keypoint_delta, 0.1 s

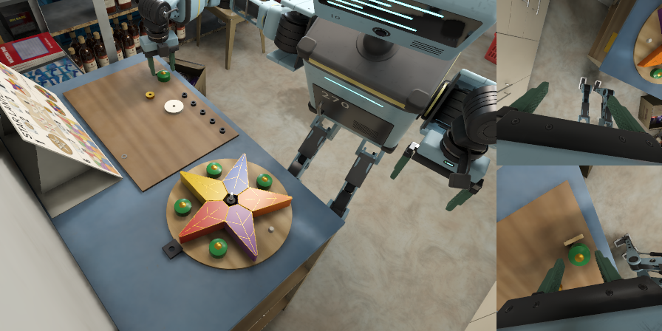R -223 737 960, 0 100 0, 87 0 49, 57. L 412 546 388, 0 100 0, -80 0 60, 110. Base. Camera 784, 7 79 61, 100 -9 0

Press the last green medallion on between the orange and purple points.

R500518500500499500500499500 L500500500 B500500500
